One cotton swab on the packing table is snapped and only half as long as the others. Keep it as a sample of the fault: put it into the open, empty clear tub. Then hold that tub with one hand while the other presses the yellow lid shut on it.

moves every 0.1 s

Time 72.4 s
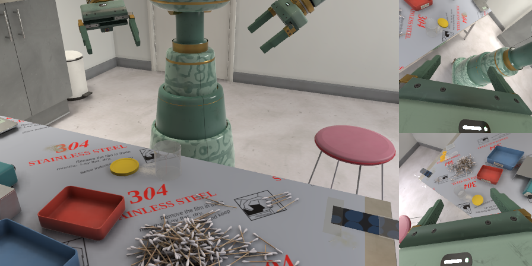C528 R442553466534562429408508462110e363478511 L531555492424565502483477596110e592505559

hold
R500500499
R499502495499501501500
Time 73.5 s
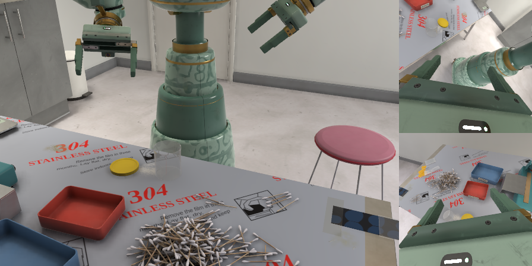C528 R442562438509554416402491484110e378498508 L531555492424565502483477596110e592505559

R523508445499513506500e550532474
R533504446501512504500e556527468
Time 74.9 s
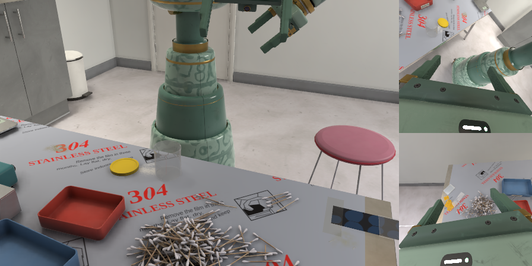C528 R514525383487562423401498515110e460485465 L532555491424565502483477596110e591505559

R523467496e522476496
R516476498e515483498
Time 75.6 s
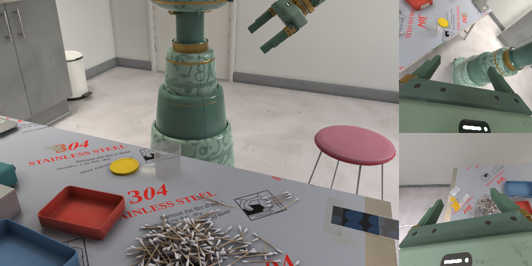C528 R522513382487562423401500516110e468477464 L532555491424565502483477596110e592505559

R499502500 L500501501
R500505500e501510503 L500504501e504502499
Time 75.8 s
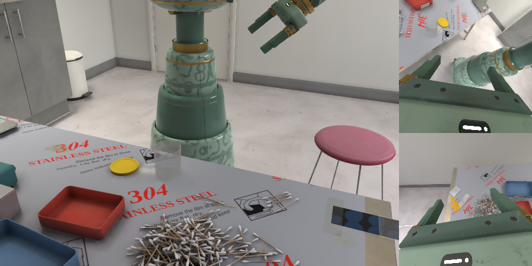C528 R522514382487562422401500516110e468477464 L532555492424565502483477596110e591505559

R500509501e503518505 L499508500e506504497
R500513501e503523505 L500511500e507508497
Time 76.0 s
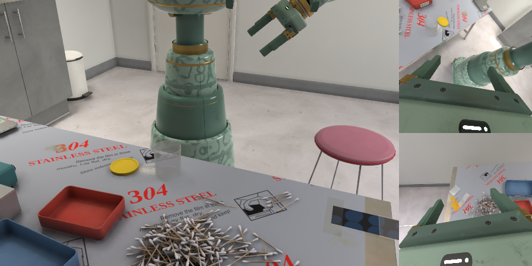C528 R522516382488562423401500516110e468481465 L531557492424565502483477596110e593506558

R500514500e502524504 L500514500e506512497
R499519500e502528503 L499518501e506516497
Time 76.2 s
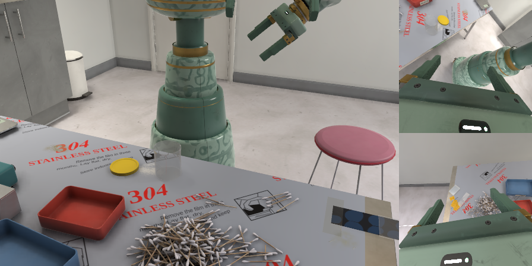C528 R522520382488562423401500516110e469485466 L531561492424565503483476596110e594508558

R500522501e503531504 L500521500e505518497
R500525501e504532505 L500524500e504519497
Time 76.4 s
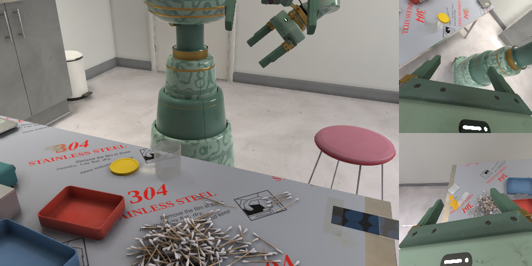C528 R522525382488562423401500515110e469492467 L531566492424565503483476596110e595512557

R500525500e504530504 L500525500e503520497
R500524500e503529502 L500523500e503520497
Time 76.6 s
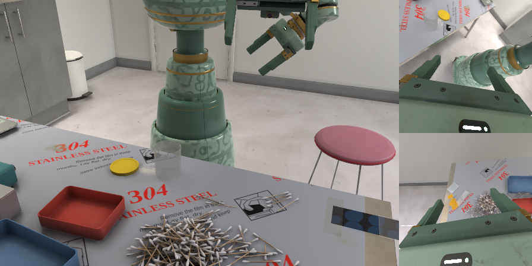C528 R522530382487562423401500516110e470498468 L532571492424565503483476596110e596516557

R500522500e502529502 L500523500e504520497
R500521501e502529501 L500522500e504520498
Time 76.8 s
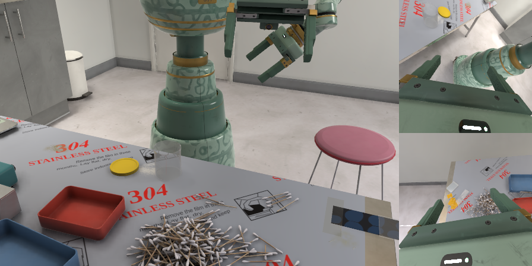C528 R522534382488562422401500516110e471505468 L532575492424565503483476596110e596521556

R500520501e501527500 L500519500e505519498
R500520500e502527500 L499519501e504519498
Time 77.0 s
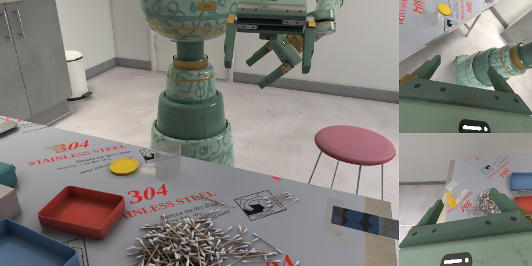C528 R522540382488562422401500516110e471510468 L532580491424565502483477596110e597525556

R499519500e502527500 L500520501e504519498
R500519501e502527500 L500519501e504519498
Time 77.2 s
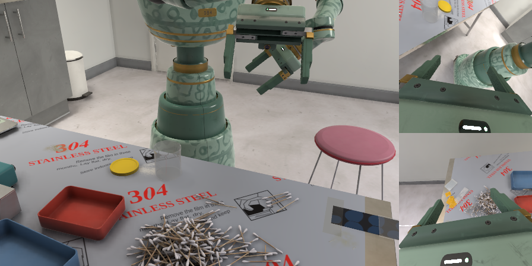C528 R522544382488562422401500516110e471516468 L532585492424565503483476596110e598529555

R500521500e502527500 L500520500e504520497
R500521500e502527500 L499521500e504520497
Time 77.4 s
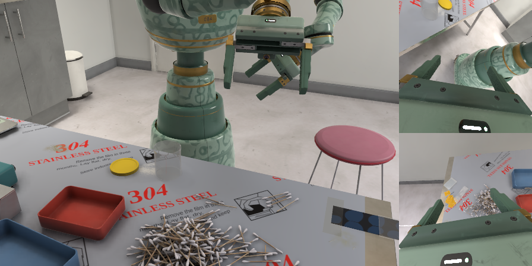C528 R522547382488562422401500516110e471522468 L531588492424565503483476596110e599533555

R500520500e502527500 L500520500501500500500e504520497
R500519501e503527500 L500519500e504520498
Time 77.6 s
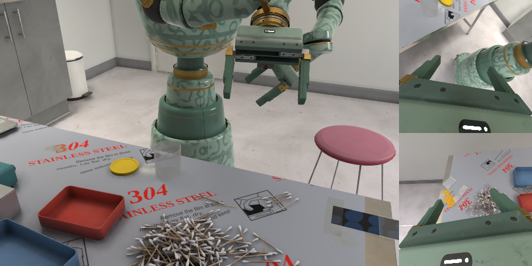C528 R522553382488562422401500516110e471528468 L531593492424564503483476596110e600537554

R500520501e503527500 L500520501e504520498
R500520501501500500500e503527500 L500520501e505520498
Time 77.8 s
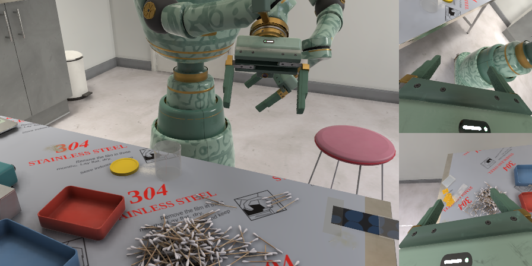C528 R522557382488562422401500516110e472534469 L532598492424565503483475595110e601541554

R499520500e503528500 L500520500e505520498
R499522500e503529501 L499522500e504521498
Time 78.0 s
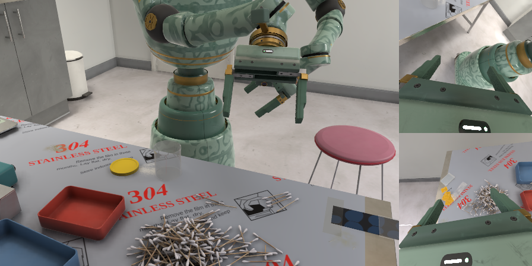C528 R522561382488563423401500516110e472539469 L531602492424564503483475595110e602545554

R500522500e503528501 L499522500e504521498
R500520500e503527500 L500520500e505520498
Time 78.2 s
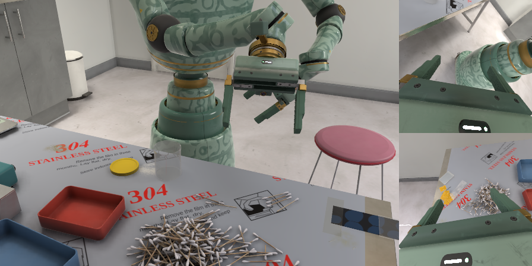C528 R522566382488562423401500516110e473545469 L531607492424564503483476595110e602550553

R500520500e502528500 L500519500e506520498
R500521501e503529501 L500521501e505521498
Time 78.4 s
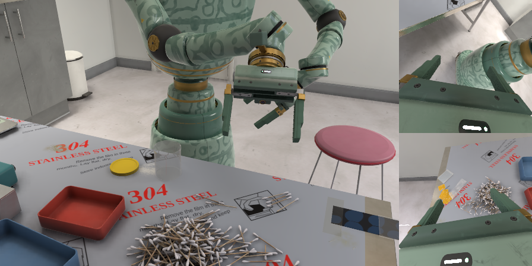C528 R522571382488563423401500515110e473551469 L531611492424565503483476596110e603554553

R500521501e503529501 L500521501e505521498
R500521500e503528501 L500521501e505520497
